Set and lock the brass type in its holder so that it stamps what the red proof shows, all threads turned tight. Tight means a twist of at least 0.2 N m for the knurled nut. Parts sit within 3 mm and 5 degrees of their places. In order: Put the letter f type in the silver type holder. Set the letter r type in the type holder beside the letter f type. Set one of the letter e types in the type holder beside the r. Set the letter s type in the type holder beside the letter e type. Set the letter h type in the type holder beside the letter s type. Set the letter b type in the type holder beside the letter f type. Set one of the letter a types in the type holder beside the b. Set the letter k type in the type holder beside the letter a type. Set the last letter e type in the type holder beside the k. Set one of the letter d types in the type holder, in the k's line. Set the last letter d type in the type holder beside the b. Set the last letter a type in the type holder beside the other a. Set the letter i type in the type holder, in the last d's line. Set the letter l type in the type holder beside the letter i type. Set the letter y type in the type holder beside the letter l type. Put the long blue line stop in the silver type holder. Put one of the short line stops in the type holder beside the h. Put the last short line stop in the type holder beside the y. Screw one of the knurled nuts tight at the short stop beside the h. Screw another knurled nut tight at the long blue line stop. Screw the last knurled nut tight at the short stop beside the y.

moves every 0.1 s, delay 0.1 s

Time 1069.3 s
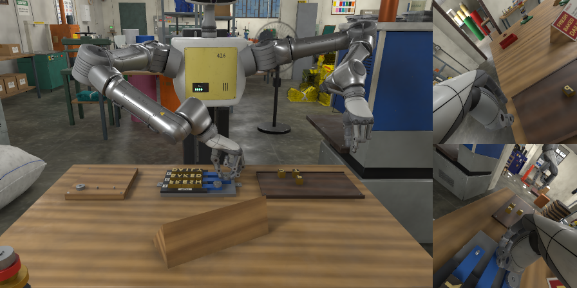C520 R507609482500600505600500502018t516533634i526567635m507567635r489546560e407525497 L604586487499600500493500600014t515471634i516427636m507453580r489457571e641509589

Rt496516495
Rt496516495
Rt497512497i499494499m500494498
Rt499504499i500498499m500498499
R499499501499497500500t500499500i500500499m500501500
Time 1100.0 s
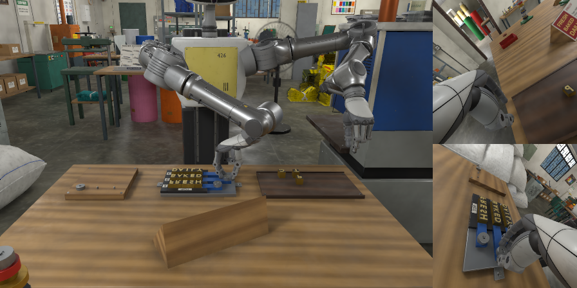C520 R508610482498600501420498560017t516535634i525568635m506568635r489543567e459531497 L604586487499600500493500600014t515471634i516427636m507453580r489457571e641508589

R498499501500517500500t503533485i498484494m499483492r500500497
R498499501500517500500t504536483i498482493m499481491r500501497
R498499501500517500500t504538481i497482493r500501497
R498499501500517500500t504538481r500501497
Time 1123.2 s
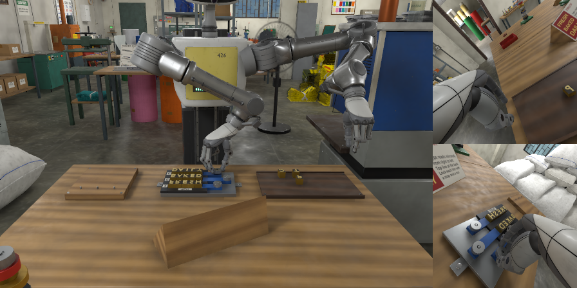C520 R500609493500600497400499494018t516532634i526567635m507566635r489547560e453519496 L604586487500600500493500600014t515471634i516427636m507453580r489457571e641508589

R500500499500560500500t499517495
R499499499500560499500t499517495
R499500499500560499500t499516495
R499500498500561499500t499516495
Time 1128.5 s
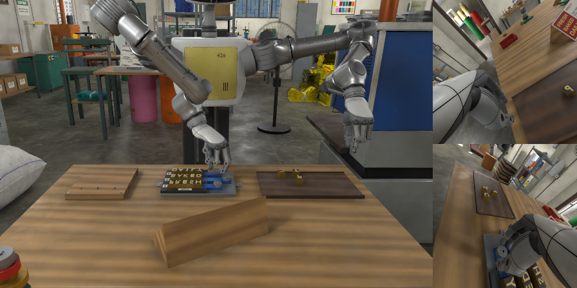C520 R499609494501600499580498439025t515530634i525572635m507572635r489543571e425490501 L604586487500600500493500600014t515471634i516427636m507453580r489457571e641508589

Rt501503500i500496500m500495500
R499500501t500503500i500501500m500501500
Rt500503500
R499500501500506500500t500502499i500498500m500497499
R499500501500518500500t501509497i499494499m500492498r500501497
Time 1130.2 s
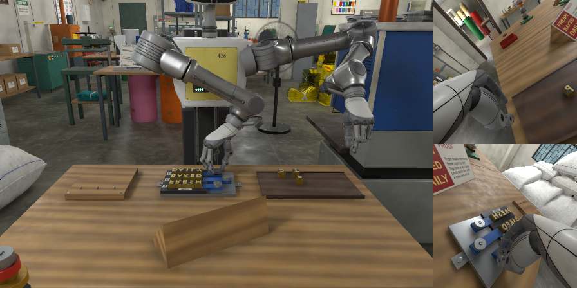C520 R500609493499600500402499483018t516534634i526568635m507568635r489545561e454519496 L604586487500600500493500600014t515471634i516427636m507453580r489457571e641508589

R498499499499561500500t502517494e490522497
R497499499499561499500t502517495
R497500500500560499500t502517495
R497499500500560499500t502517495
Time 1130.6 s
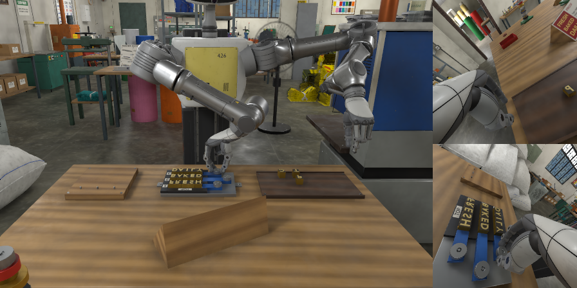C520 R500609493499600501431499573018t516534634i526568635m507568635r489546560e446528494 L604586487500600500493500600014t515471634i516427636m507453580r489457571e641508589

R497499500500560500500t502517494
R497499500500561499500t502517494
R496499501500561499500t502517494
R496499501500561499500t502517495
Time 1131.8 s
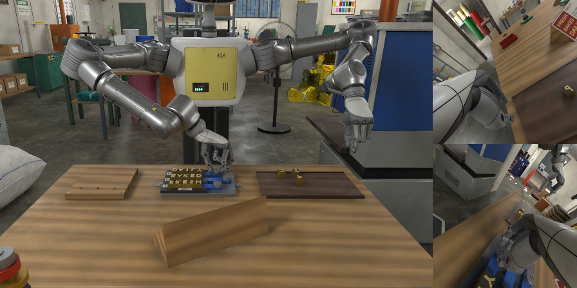C520 R499609493501600501599498514018t516535634i526568635m506568635r489546560e398523501 L604586487499600500493500600014t515471634i516427636m507453580r489457571e641508589

Rt501516495
Rt501508498i500496499m500496498
R499499502500501500500t500499500i501500500m500499500
R499499501500488500500m500501500
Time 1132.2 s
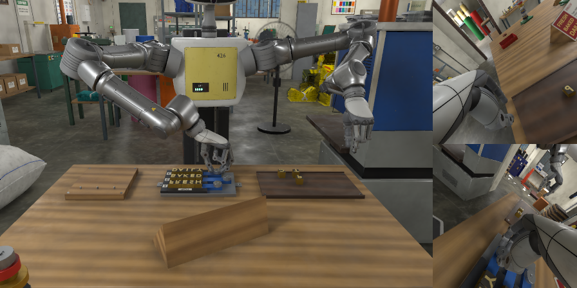C520 R499609493502600501599498514019t516534634i526569635m506569636r489546560e398523501 L604586487500600500493500600014t515471634i516427636m507453580r489457571e641508589

R499498501499465501500i500501500
R499498501499449500500t500500499m500501500
R499498500500443500500t500499500i499501500
R500498500501442500500t499496500i500504500m500503499
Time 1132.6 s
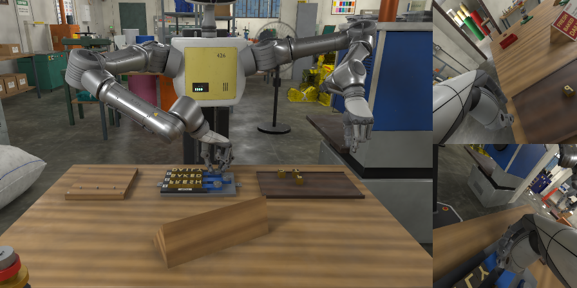C520 R499608493501600500578499562022t516533633i526570635m506571636r489546560e406534498 L604586487500600500493500600014t515471634i516427636m507453580r489457571e641508589

R501499500500442500500m500504499
R501499500500443501500i500502500r500500501
R500499500499443501500m501501500r500498505
R500499500499442501500t500499500m501499500r500497507
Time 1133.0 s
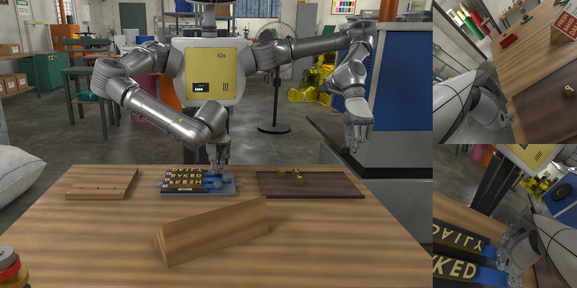C520 R500608493501600502495498600029t515529634i526574635m506575635r489545562e428535494 L604586487500600500493500600014t515471634i516427636m507453580r489457571e641508589

R500499500498442501500r500498507
R500499501498442501500r500499505
R500499501498442501500r500500504
R500499500498443501500e538468505
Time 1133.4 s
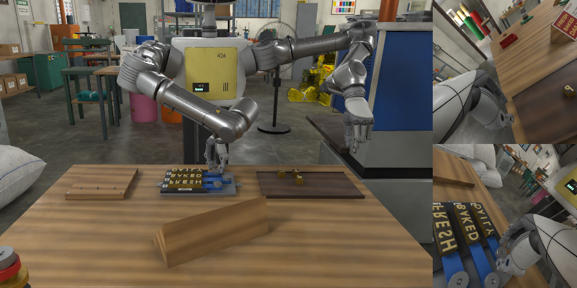C520 R500608493500600502429499570029t515528634i526574635m507574635r489543569e446529494 L604586487500600500493500600014t515471634i516427636m507453580r489457571e641508589

R499499500498443501500e532463506
R499498500498442501500
R499499501499442501500
R498499501499442500500
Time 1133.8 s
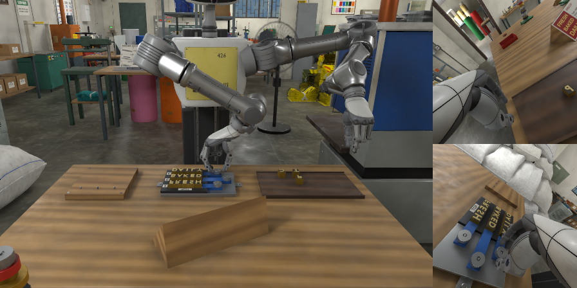C520 R500608493499600501400499493029t515528634i526574635m507574635r489543571e455516496 L604586487499600500493500600014t515471634i516427636m507453580r489457571e641508589

R498499501499443500500e497471504
R498498501499443500500e488477502
R499498502500443500500
R499499502500443500500
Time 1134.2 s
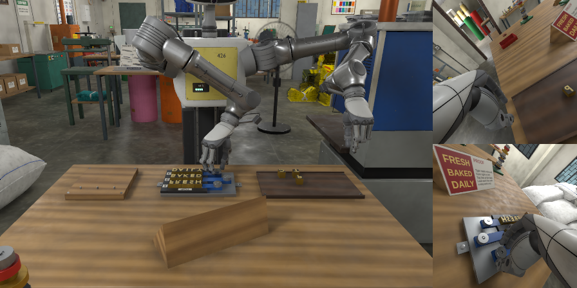C520 R500608493499600499440498420029t515528634i526574635m507574635r489543571e450505497 L604586487499600500493500600014t515471634i516427636m507453580r489457571e641508589

R498499501500443499500
R498499501500443499500
R498499501500443499500e459480505
R498499501500443499500
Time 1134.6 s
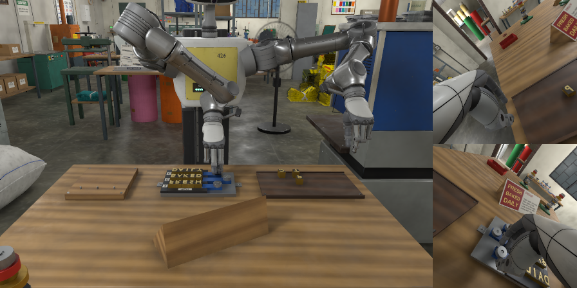C520 R500608494500600498530499405029t515528634i526574635m507574635r489543571e435496499 L604586487499600500493500600014t515471634i516427636m507453580r489457571e641508589

R498498501500443499500e468478510
R497498500500456499500
R497498500501478499500
hold
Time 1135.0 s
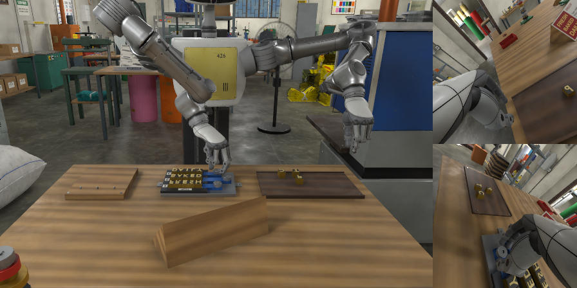C520 R499608494501600499580499440029t515528634i526574635m507574635r489543571e426489502 L604586487499600500493500600014t515471634i516427636m507453580r489457571e641508589

hold
hold
R499501500t500502500i500497500m500497500
R500502500t500503500i500495500m500495500
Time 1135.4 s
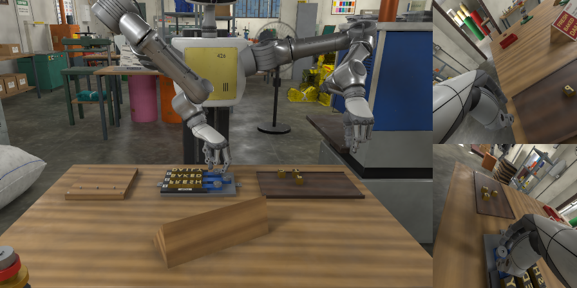C520 R499608494501600499580499440029t515528634i526573635m507573635r489543571e426489502 L604586487499600500493500600014t515471634i516427636m507453580r489457571e641508589

Ri500495500
Rt500503501i500495500m500501500
Rt500503501i499500500m500501500
R498499502500502500500t501504500i500501500
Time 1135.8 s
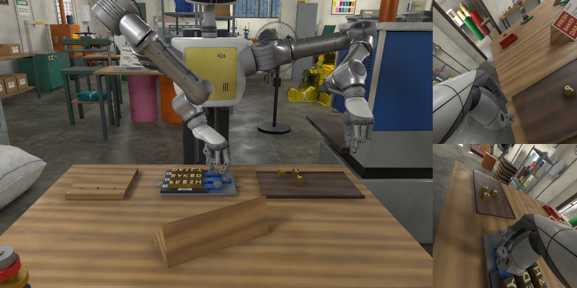C520 R500609493501600499580499439022t515531634i526569636m507571635r489543571e426490502 L604586487499600500493500600014t515471634i516427636m507453580r489457571e641508589

R498500501500512500500t500503499i500497499m500499500
R499500501500525500500t500506498i499492498m500496499r500500498
R500500501500541500500t501510497i499490498m500494498r500500497e517520491
R500499501499553500500t501512496i498490497m500493497r500500497
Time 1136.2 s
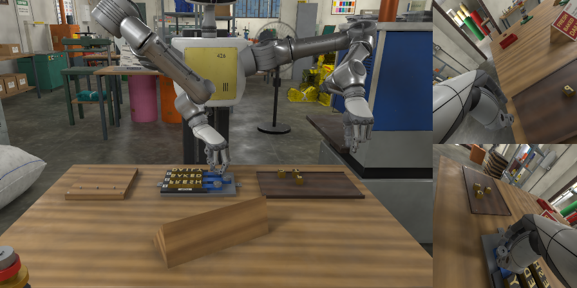C520 R500609494501600500561499421019t516534634i526568636m507570635r489543570e429495499 L604586487500600500493500600014t515471634i516427636m507453580r489457571e641508589

R500499501499559500500t501514495r500500497e542523492
R500500500499560501500t501516495i498490497m499493498r500500497
R500499500500560501500t501517495r500500497
R499499500500560501500t501517495r500501497
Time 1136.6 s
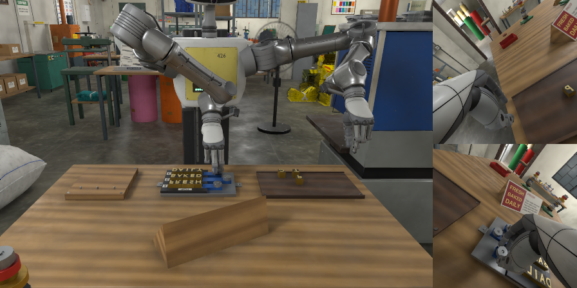C520 R500609493500600499469499405017t516534634i526567635m506568635r489543565e445505497 L604586487499600500493500600014t515471634i516427636m507453580r489457571e641508589

R499499500500559501500t501517495r500501497
R499499500500559501500t501517494r500501497
R499499500500559500500t501518494e512528498
R498500500500559500500t501517494r500501498e509522499
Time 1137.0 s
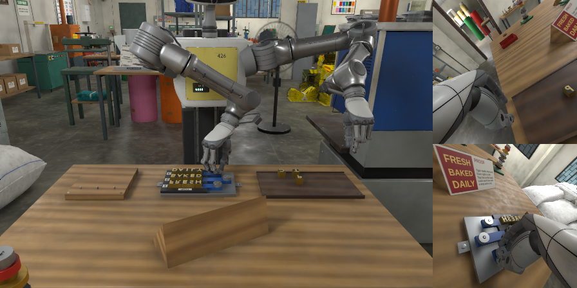C520 R500609493499600500407499463017t516534634i526567635m506568635r489545562e453516496 L604586487500600500493500600014t515471634i516427636m507453580r489457571e641508589

R498499500500559500500t501517495e504516499
R498499500500559500500t501517495r500502499 Le500504497
R498499500499559500500t501518495e484523496
R497499500500560499500t501517495m500495497
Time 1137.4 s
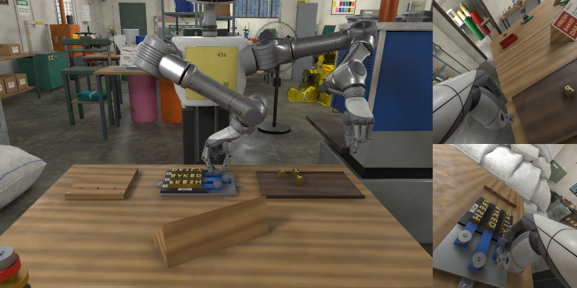C520 R500609493498600501407498537017t516534634i526567636m506568635r489546560e451525495 L604586487500600500493500600014t515471634i516427636m507453580r489457571e641509589

R497499500500560499500t501518494e468518496
R497499500500559499500t500518494
R497499501499559499500t500518494e451519499
R497499501499560499500t500517494
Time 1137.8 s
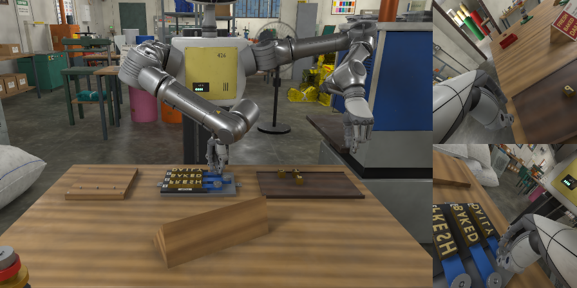C520 R500609493499600502469498595017t516534634i526567636m506568634r489547560e434532493 L604586487499600500493500600014t515471634i516427636m507453580r489457571e641509589

R497499501500560499500t500517494
R497499501500560498500t500517495
R497499502499560498500t500517495
R497499502499560499500t500517495
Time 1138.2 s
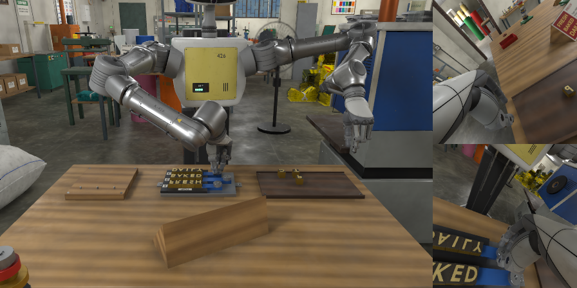C520 R500609493499600502554499584017t516534634i526567636m506568634r489547560e410534497 L604586487499600500493500600014t515471634i516427636m507453580r489457571e641509589

R498499502499560499500t500517495
R498499502499556498500t500516495e475465510
R498498502499535497500t500516495i498490497
R498498502499513498500t499516495
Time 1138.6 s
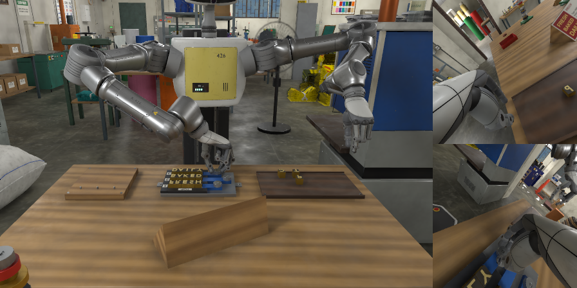C520 R499609493500600501598499518017t516535634i526567636m506569634r489547560e399522500 L604586487500600500493500600014t515471634i516427636m507453580r489457571e641509589

Rt499516495
Rt499516495
Rt499512496i498492497m500495498
Rt500504499i499497499m500498499
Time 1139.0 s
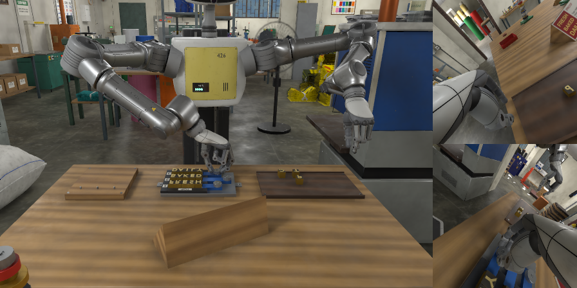C520 R499609493501600501599498513017t516535634i526568636m506569635r489547560e399521500 L604586487499600500493500600014t515471634i516427636m507453580r489457571e641509589

R499498501499496500500t500499500i501500500m500500499
R499498500499476500500i500501500m500501500
R499497500499455500500t500499500
R499498500500444499500t500499500i499500500m500501500
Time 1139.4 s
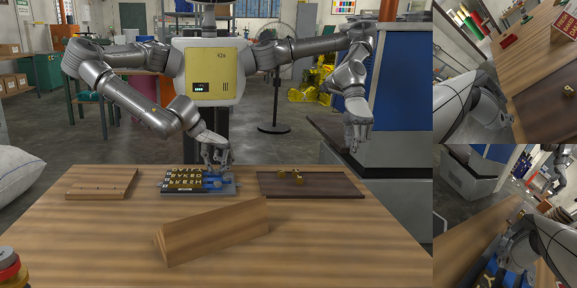C520 R499609493501600501590499544021t516533634i526570636m506571635r489547560e401529499 L604586487500600500493500600014t515471634i516427636m507453580r489457571e641509589

R500498500500442500500t500497500i500502500m500502500
R500499500500442500500t499496500i500504500m500504500
R500499500499442501500i500503500m500503500
R500499501499442501500t500498500i500502499r500498504
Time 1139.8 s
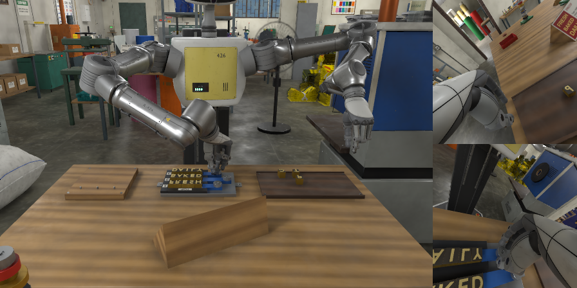C520 R499608493502600502526498597028t515529634i526573636m506574635r489547560e420535495 L604586487500600500493500600014t515471634i516427636m507453580r489457571e641509589

R500499501499442501500t500499500r500499505
R500500501499442501500t500499500m501499501r500499506
R500499500498442502500r500499506
R500499500498443502500t500499500i499500500e545480502
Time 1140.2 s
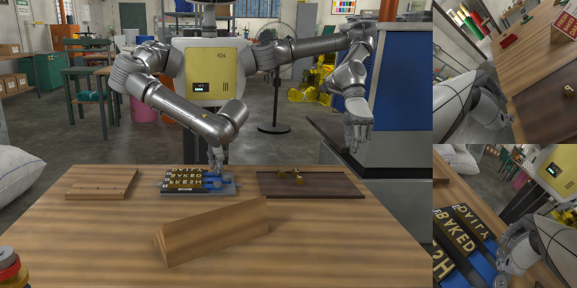C520 R500608493501600502445498583029t515528634i526574635m507574635r489545567e441531494 L604586487500600500493500600014t515471634i516427636m507453580r489457571e641509589

R500499501498442501500r500499504
R499499501498442501500r500499502
R498499501498442501500
R499499500498442501500
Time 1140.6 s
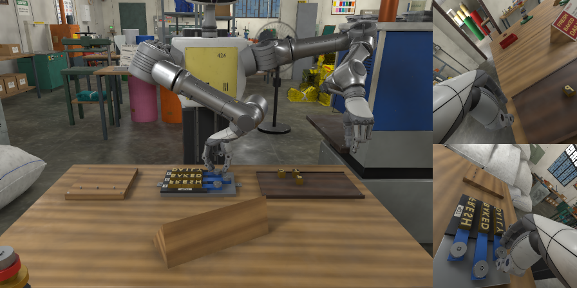C520 R500608493499600501401499514030t515528634i525574635m507574636r489544571e452522495 L604586487499600500493500600014t515471634i516427636m507453580r489457571e641509589

R499499500499442500500
R499499501499442500500
R498499501499442500500
R498499501499443500500e488472503
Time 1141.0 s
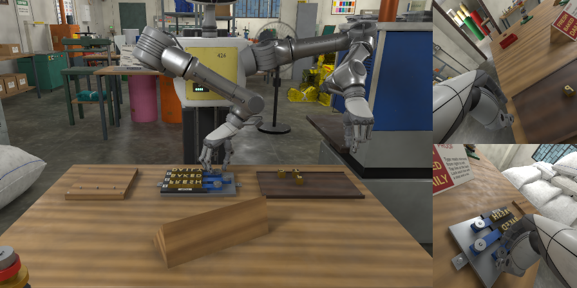C520 R500608493499600499424499435030t515528634i525574635m507574636r489544571e452511497 L604586487499600500493500600014t515471634i516427636m507453580r489457571e641509589

R498498501499443500500
R498498502500443500500
R498499502500443500500
R498499501500443499500e459480504
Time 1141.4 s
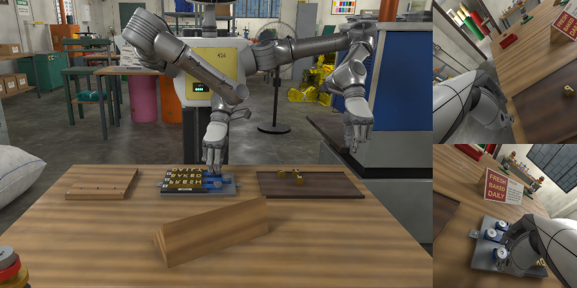C520 R500608493499600499488498401030t515528634i525574635m507574636r489544571e441500498 L604586487499600500493500600014t515471634i516427636m507453580r489457571e641509589

R498499501500443499500
R497499501501443499500e462479509
R497499501501447499500
R497498500500467499500
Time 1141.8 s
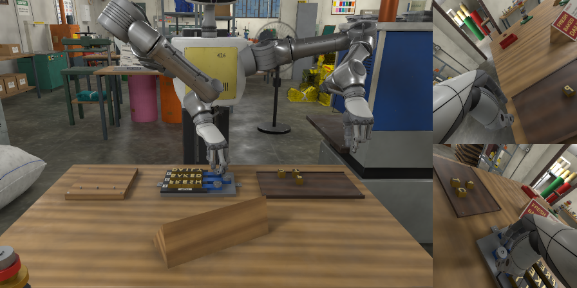C520 R500609493500600499566499425030t515528634i525574635m507574636r489544571e427491501 L604586487499600500493500600014t515471634i516427636m507453580r489457571e641509589

R498498500500488499500
hold
hold
R499501500t500501500m500498499
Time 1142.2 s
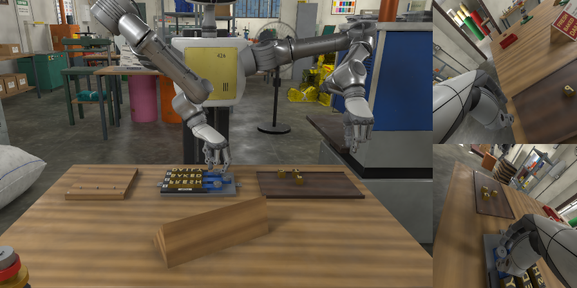C520 R499608494501600499580498440030t515528634i525574635m507574636r489544571e425490502 L604586487499600500493500600014t515471634i516427636m507453580r489457571e641509589

R500502500t501504500i500497500m500494499
Rm500495500
R499500501t501504500i500496500m500496500
Rt500503500i500497500m500501500
